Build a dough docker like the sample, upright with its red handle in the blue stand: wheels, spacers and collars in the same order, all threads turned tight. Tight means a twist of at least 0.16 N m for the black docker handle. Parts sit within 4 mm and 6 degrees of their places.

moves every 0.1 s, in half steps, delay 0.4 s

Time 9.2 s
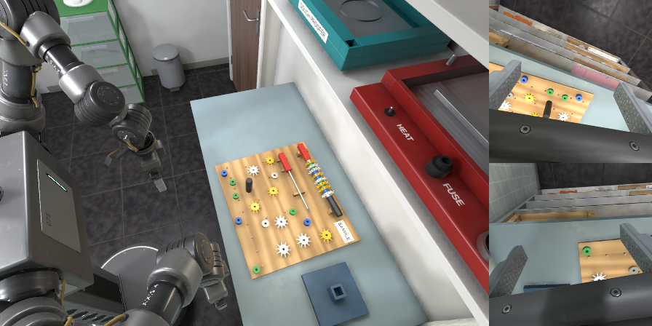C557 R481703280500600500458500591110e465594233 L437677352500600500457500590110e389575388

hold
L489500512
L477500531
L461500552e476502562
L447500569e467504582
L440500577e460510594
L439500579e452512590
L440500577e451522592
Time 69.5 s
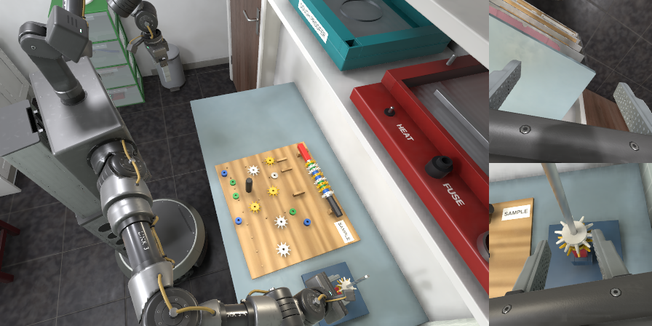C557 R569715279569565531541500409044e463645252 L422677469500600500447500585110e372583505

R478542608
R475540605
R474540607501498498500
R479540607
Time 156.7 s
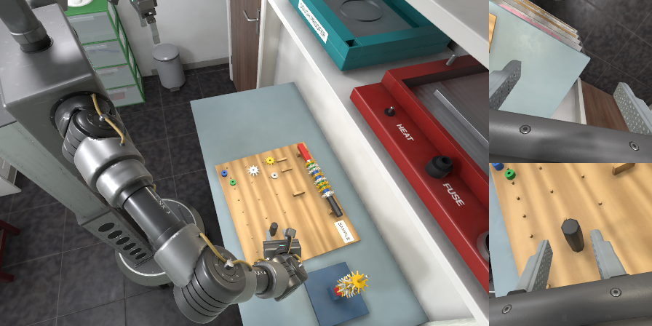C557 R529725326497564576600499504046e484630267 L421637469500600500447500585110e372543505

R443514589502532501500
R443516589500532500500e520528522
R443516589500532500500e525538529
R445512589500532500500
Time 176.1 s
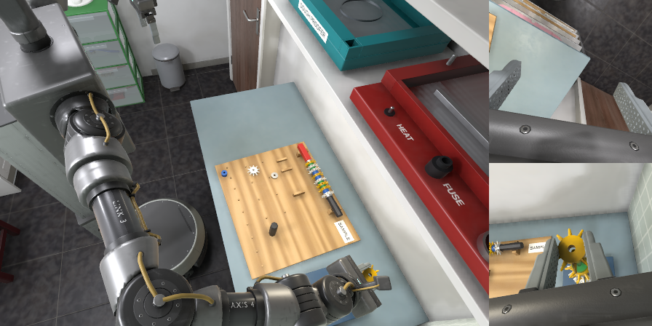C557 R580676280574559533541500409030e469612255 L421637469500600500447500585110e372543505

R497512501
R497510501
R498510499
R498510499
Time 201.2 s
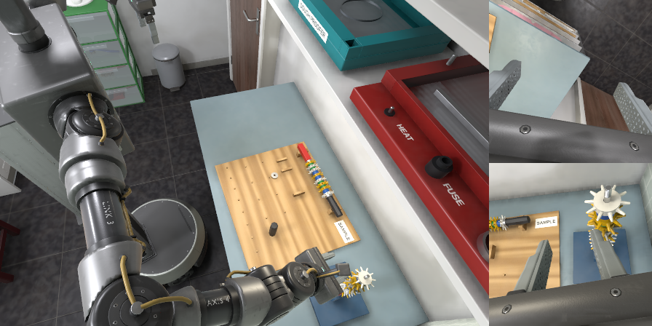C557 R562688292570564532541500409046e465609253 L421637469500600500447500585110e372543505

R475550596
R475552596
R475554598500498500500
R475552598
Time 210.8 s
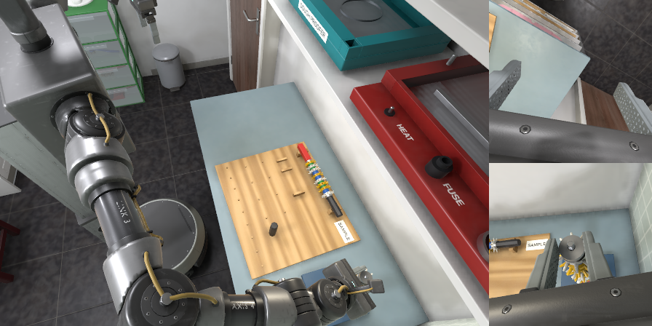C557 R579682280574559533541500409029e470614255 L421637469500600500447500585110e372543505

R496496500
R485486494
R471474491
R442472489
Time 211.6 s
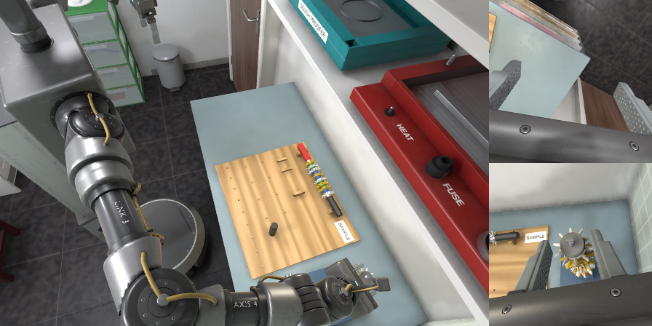C557 R577680279570565532541500409046e469612255 L422637469500600500447500585110e372543505

R451566574501494503500
R450578564500494500500
R448580558501492498500
R445582556501492498500
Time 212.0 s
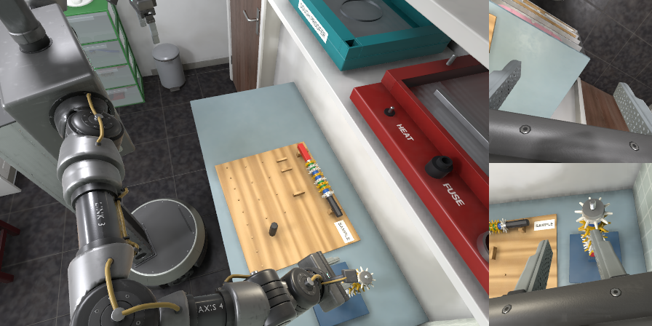C557 R562679285570564532541500409048e459606250 L421636469500600500447500585110e372543505

R445582556500492500500
R448580558500492500500
R450580559500492500500
R448582558500494500500
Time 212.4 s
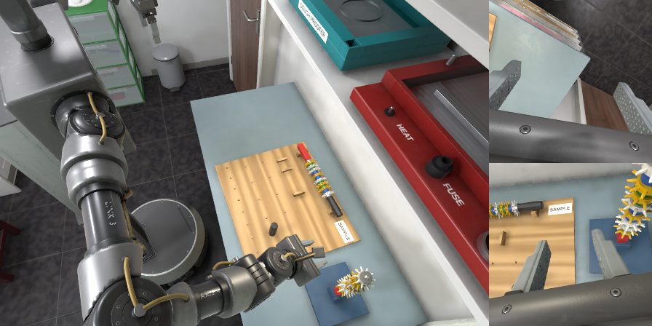C557 R552694299568565535545500411050e462609251 L422637470500600500447500585110e372543505

R446582557502494501500
R446580557502492501500
R447578556500492500500
R451574553498494499500
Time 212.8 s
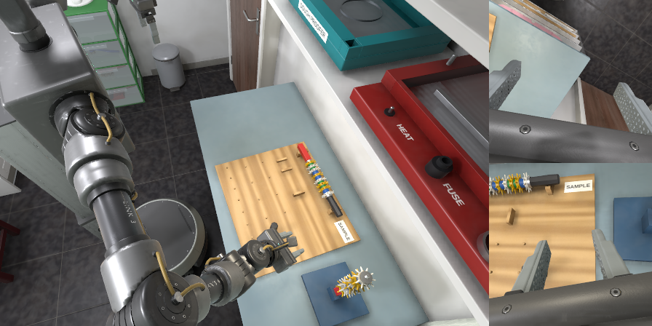C557 R539713313566565539551500414050e472619257 L421637469500600500447500585110e372543505

R460562544501496498500
R477536526
R491514509500498500500
R497500501
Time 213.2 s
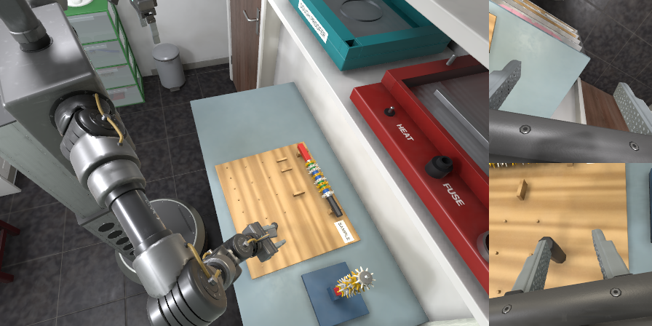C557 R530728323564565542555501416050e479629262 L421637469500600500447500585110e372543505

R498498499
hold
R507506504500500500492
R518520512
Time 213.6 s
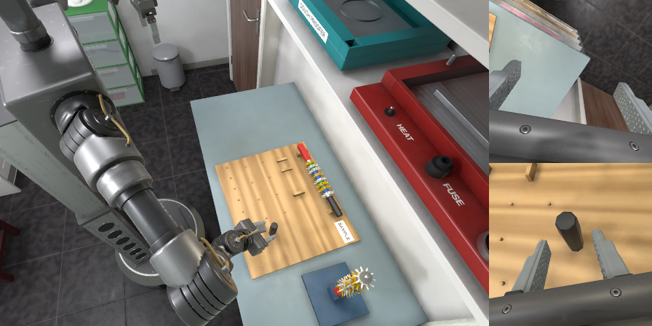C557 R525737329563564543556500417050e482638267 L422637470500600500447500585110e372543505

R528528520
R529532522
R526528519
R519520515
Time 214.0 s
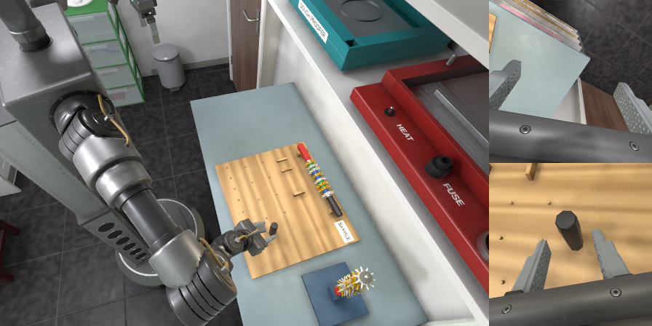C557 R525737330563564544556500417050e483639268 L421637469500600500447500585110e372543505

R511512508
hold
R500500500
R500500500500500500460e507498504
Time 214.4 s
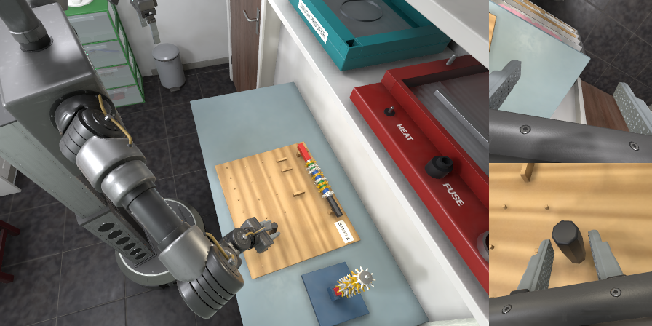C557 R531744334563564544557501418042e486644273 L422637469500600500447500585110e372543505

R500500500500500500460
R501498503500500500460
hold
R500500500500500500471
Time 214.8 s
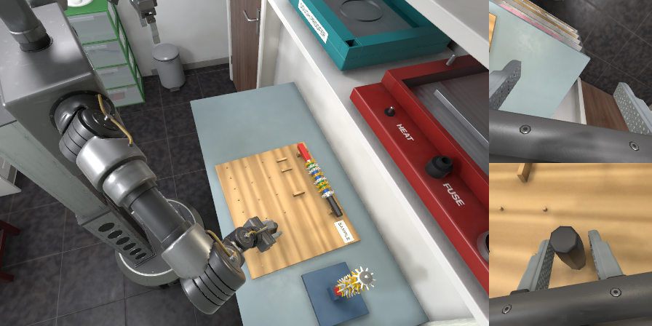C557 R532745334563564544557500418042e487645274 L421637469500600500447500585110e372543505

hold
hold
hold
hold
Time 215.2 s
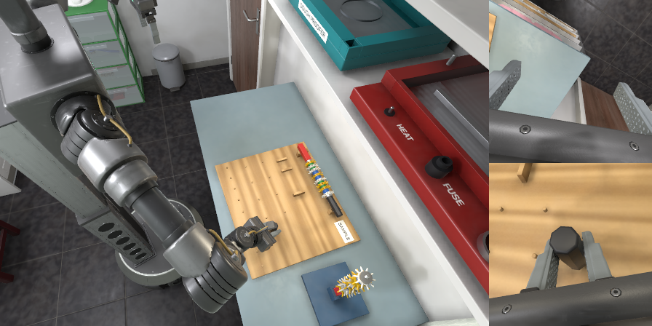C557 R532745335563564543557500418028e487645274 L421637469500600500447500585110e372543505

hold
R498474499
R498446499
R503414495500502500500
R508396489500504500500
R519392469500512500500
R528398452500520500500
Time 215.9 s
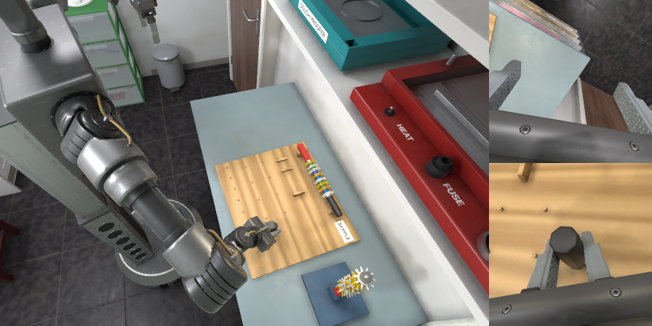C557 R532741334563564543556500417027e486641271 L422637469500600500447500585110e372543505

R536406442500524500500
R539406437500524500500
R540408435500524500500
R537408436500524500500
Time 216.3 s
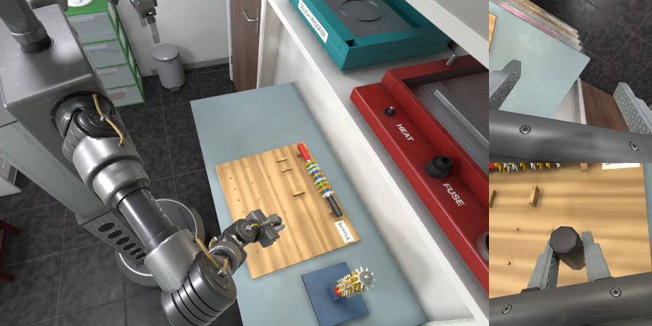C557 R535721330566564539551500414027e478626261 L421637469500600500447500585110e372543505

R537406436500526500500
R537406436500526500500e453474477
R540406435500526500500
R540406435500526500500
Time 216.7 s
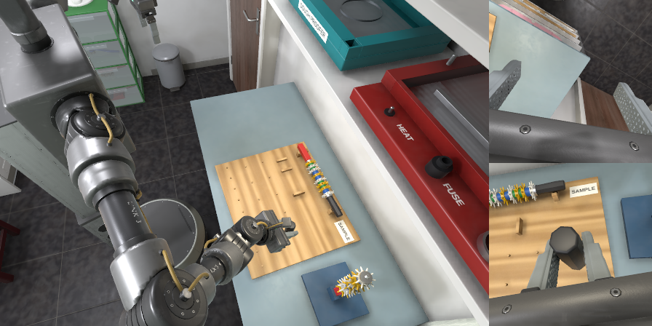C557 R542702317571564527536500407027e467614254 L422637469500600500447500585110e372543505

R538408434500526500500
R538414434500524500500
R541436429497520501500
R543464428497514501500
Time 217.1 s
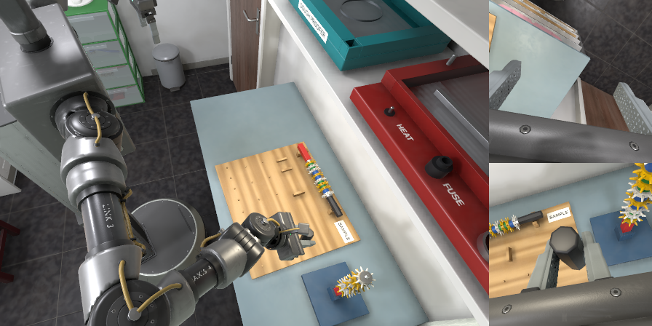C557 R550682303575564514518500402027e459609250 L421637469500600500447500585110e372543505

R541492433
R534508446
R519508469
R506502489501500498500
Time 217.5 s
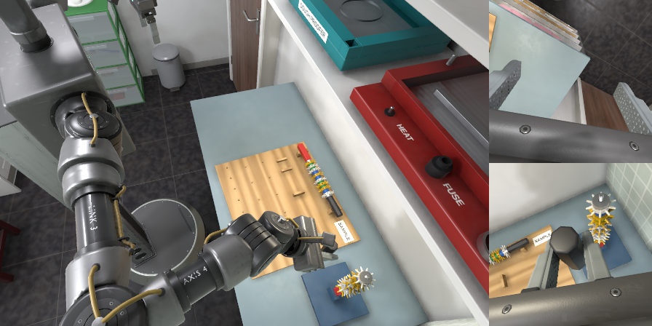C557 R557668291576564503504500400027e457607249 L421637469500600500447500585110e372543505

hold
hold
hold
hold
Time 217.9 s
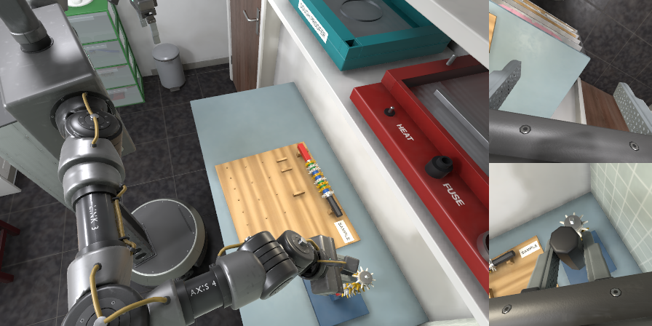C557 R564668280576565501501500400027e457607249 L422637469500600500447500585110e372543505

hold
R500502500
R500502500
hold
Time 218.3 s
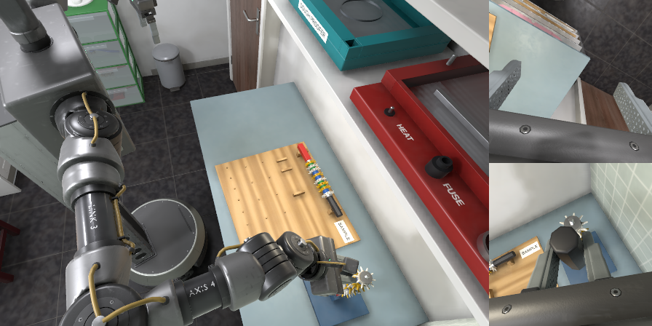C557 R564667280577564501501500400027e457607249 L421637470500600500447500585110e372543505

hold
hold
hold
R524500502
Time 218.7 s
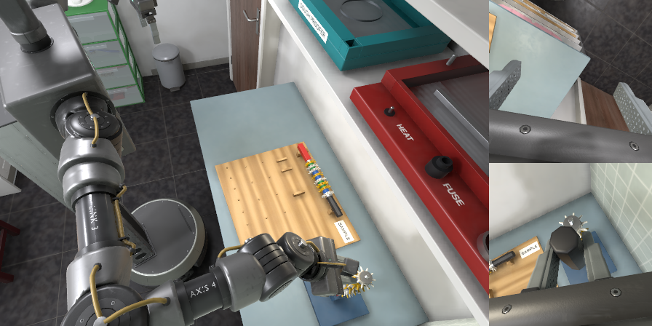C557 R564668280577564501501500400027e457607249 L421637469500600500447500585110e372543505

R549500502
R567500502
R572500502
R560504503
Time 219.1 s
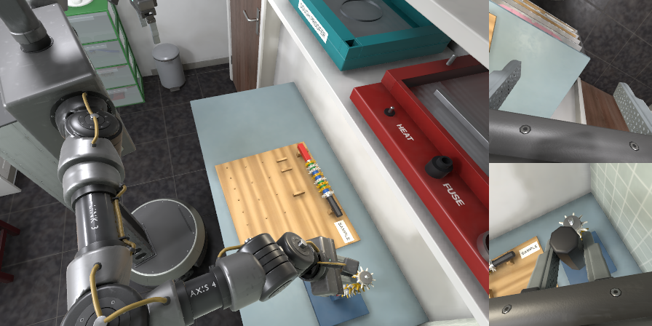C557 R565668280577564501501500400027e459608250 L421637469500600500447500585110e372543505

R545504501
R522502501
hold
hold
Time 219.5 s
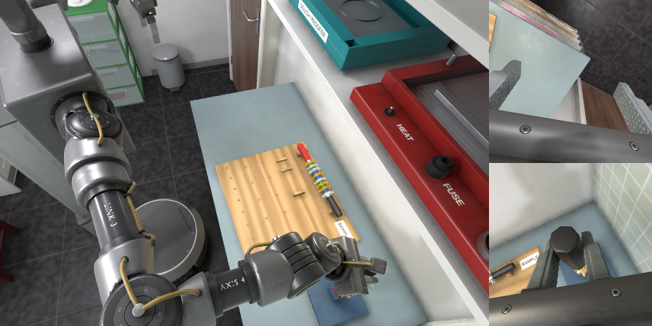C557 R579669280576565501501500400027e469612255 L422637469500600500447500585110e372543505

hold
hold
hold
hold
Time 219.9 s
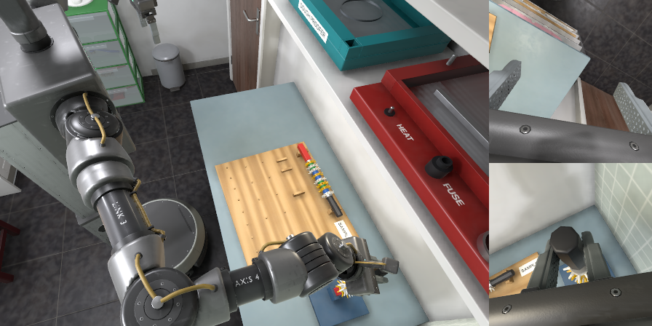C557 R582669280577564501501500400027e472613256 L421637469500600500447500585110e372543505

R500500500
R500502500
R500506500
R500508500
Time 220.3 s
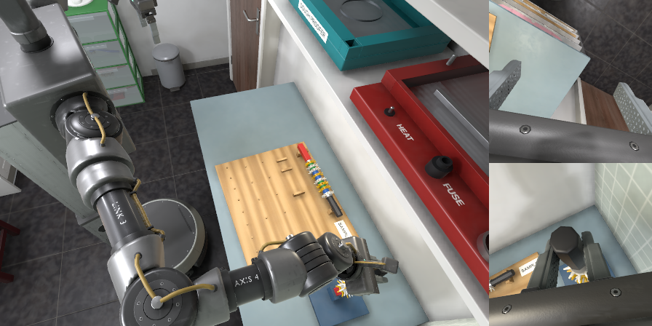C557 R582669280577564501501500400027e472613256 L422637469500600500447500585110e372543505

R500510500
R497510501
R497508501
R498506499
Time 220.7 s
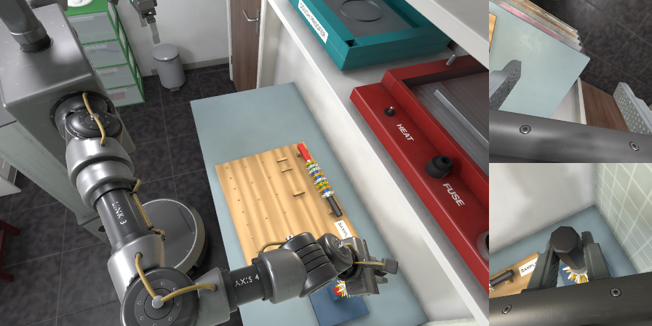C557 R582670280577564501501500400027e472614256 L421637469500600500447500585110e372543505

R500506500
hold
R503502499
hold
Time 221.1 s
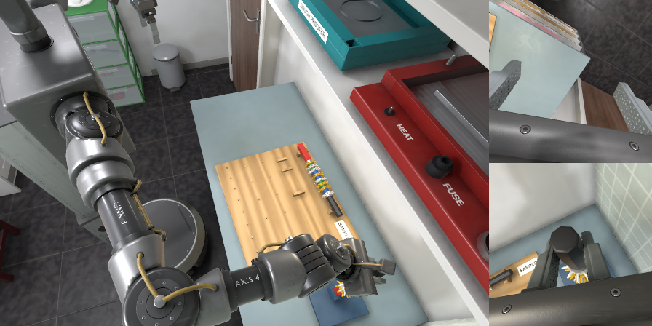C557 R582671280577564501501500400027e472614256 L421637469500600500447500585110e372543505

R502502501
hold
hold
hold
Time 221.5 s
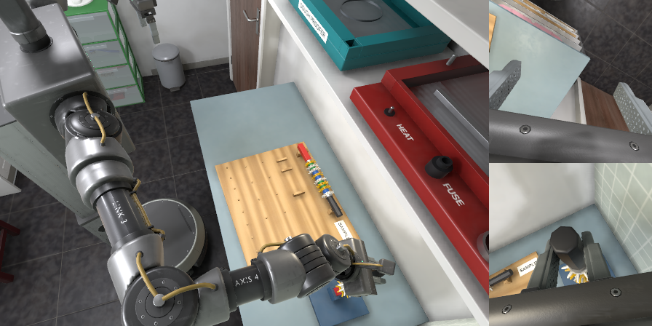C557 R582671280577564501501500400027e472614256 L421637470500600500447500585110e372543505

R501502498500516500500
R500502496500534500500
R500502496500542500500
R500502496500542500500
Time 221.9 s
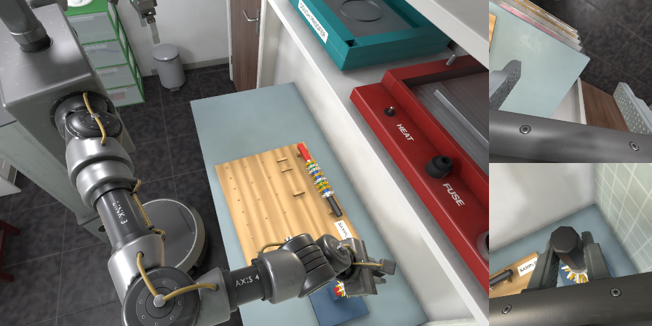C557 R582671280577564501501500400027e472614256 L421637469500600500447500585110e372543505

R499502497499542502500
R500502496499542502500
R500502496500542500500
R500502496500540500519
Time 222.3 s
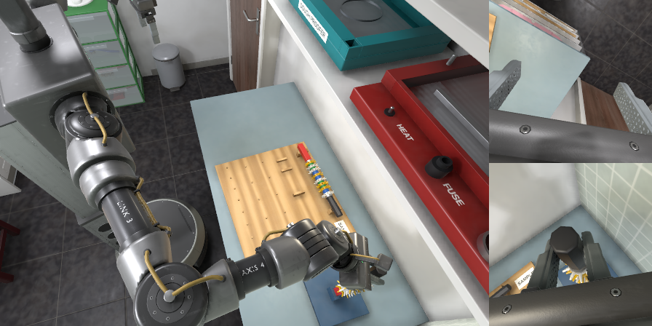C557 R582671279574564481475500403027e477616260 L421637470500600500447500585110e372543505

R499502497500526500500
hold
R499500497
hold
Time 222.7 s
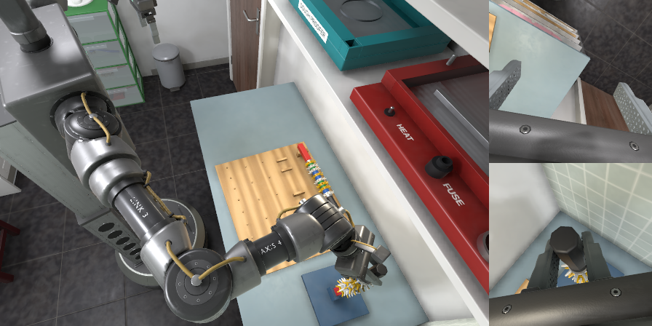C557 R582671278566564461449500414027e486620267 L421637469500600500447500585110e372543505

hold
hold
hold
hold
